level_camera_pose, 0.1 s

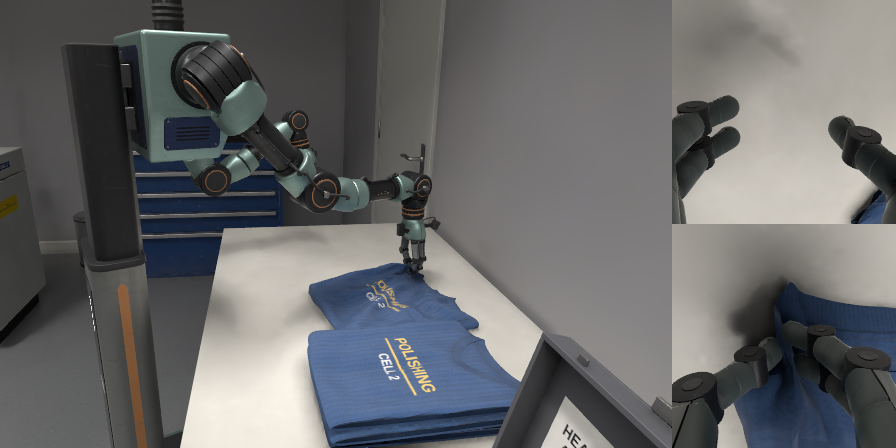R 218 523 1242, 3 100 2, 40 1 -92, 1, tips 0 -9 146, 12 6 148, -12 12 145. L -77 391 1533, 21 98 -5, 85 -21 -49, 60, tips 0 39 146, 12 -38 147, -12 -38 146. Base. Camera 559, 1 31 95, 100 -2 0
R554631561503600502540501408001t500500500i500500500m500500500 L481598633521598495585479451060t500500500i500500500m500500500 B500500500

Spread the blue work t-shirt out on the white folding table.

R553627560504600505540502409000t500529481i500473485m500481492 Lm500499500
